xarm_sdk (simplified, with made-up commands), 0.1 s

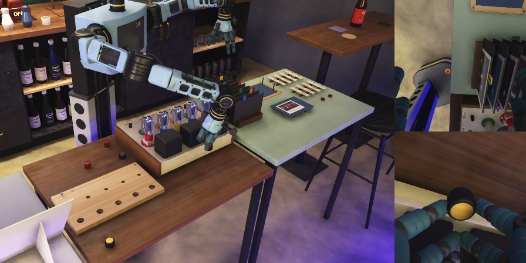R 549 -171 137, -27 2 -96, -6 -100 0, 21, tips 19 -17 129, 19 20 132, -19 4 125, -19 -4 125. L 372 400 305, 0 0 -100, 93 -37 0, 112, tips 19 66 131, 19 -66 131, -19 -66 131, -19 66 131. Base. Camera 971 -1296 952, -32 78 -54, 91 41 7
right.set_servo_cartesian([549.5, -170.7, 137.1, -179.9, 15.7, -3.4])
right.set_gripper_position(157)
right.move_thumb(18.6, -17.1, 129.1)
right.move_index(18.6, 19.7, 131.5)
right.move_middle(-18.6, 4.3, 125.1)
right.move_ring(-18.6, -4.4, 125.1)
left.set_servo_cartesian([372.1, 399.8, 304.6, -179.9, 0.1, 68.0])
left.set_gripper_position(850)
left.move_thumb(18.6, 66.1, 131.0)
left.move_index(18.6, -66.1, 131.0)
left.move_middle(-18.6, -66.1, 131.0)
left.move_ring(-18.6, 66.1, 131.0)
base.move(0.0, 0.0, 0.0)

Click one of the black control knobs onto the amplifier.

right.set_servo_cartesian([538.3, -153.9, 199.8, -180.1, 16.0, 18.8])
right.set_gripper_position(45)
right.move_thumb(18.7, 22.9, 101.1)
right.move_index(18.6, -35.4, 74.0)
right.move_middle(-18.6, -33.6, 85.0)
right.move_ring(-18.6, 33.6, 84.6)
left.set_servo_cartesian([372.0, 399.7, 304.7, -179.9, 0.1, 68.0])
